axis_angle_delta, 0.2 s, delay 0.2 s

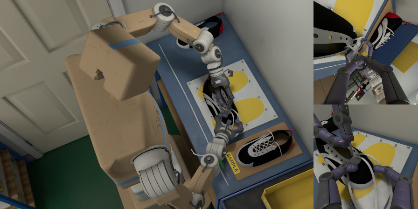R 423 -20 43, 64 62 -46, 64 -76 -12, 34, tips 0 -26 131, 0 25 131. L 413 8 118, -2 -79 -61, 53 -53 66, 0, tips 0 3 146, 0 -8 148. Base. Camera 51 -580 1660, 5 43 -90, 92 -37 -12

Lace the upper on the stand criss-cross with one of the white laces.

right position: 0.0 0.0 -0.1; rotation: -0.97 -0.18 -0.19 0.2; gripper: 3.4; thumb: 0.0 0.0 -0.1; index: 0.0 0.0 0.0
left position: 0.4 -3.7 3.3; rotation: -0.32 0.82 0.48 39.5; thumb: 0.0 -1.1 -0.6; index: 0.0 1.8 -0.9
base: 0.0 0.0 0.0
